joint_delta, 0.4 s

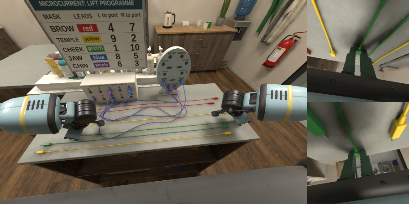R joints 121 62 -127 111 -122 93 -37, 430 -487 17, 2 -64 -77, 100 1 1, 12. L joints 112 45 -116 113 67 -105 160, 427 353 18, 0 65 -76, -100 0 1, 11. Torso joints 456. Base. Camera 163 -8 486, 68 -7 -73, -10 -100 0

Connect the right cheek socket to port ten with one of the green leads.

R513503507512504513489488 L511503508511503493493489 B500500500
